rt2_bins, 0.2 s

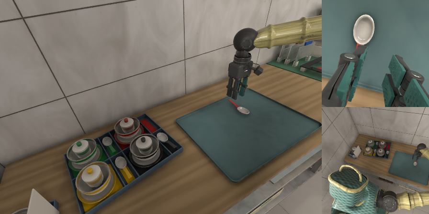R 642 -472 117, 0 1 -100, 15 99 1, 34. Base. Camera 299 162 559, 68 -43 -59, -60 -79 -11

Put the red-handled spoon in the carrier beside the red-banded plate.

0 122 109 116 128 128 128 178 128 128 128
